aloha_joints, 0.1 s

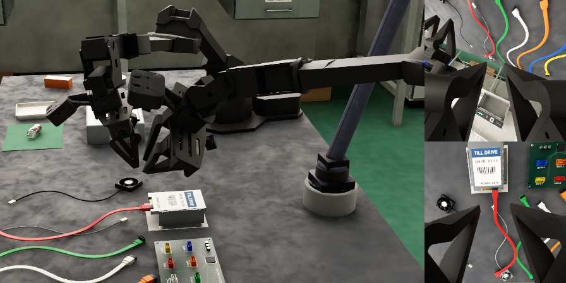R joints 50 52 25 12 110 60, 376 -30 131, -24 3 -97, 12 99 0, 40. L joints 48 -4 110 -8 32 47, 382 133 200, 51 -45 -73, 22 89 -40, 22. Camera 578 1075 664, -27 -87 -41, -96 29 2
[0.841, -0.066, 1.915, -0.140, 0.553, 0.822, 0.34, 0.872, 0.914, 0.438, 0.217, 1.914, 1.050, 0.60]

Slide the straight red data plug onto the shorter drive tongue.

done
